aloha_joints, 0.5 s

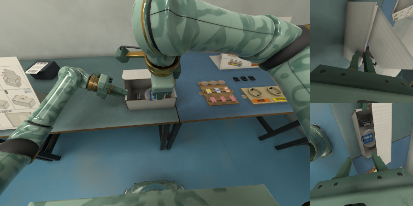R joints 106 17 -75 121 132 -137 60, 432 -32 225, 37 -1 -93, 93 1 37, 60. L joints 49 34 -30 91 124 -95 59, 538 125 81, 1 -84 -55, 0 -55 84, 16. Torso joints 244. Base. Camera 180 -4 470, 60 -4 -80, -6 -100 0
[0.861, 0.595, -0.525, 1.586, 2.170, -1.652, 1.024, 0.14, 1.856, 0.304, -1.306, 2.103, 2.301, -2.387, 1.053, 0.55, 0.244, 0.000, 0.000, 0.000]

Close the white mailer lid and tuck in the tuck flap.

[0.859, 0.590, -0.530, 1.578, 2.160, -1.654, 1.018, 0.13, 1.877, 0.080, -1.253, 1.673, 2.228, -2.418, 0.846, 0.55, 0.244, 0.000, 0.000, 0.000]
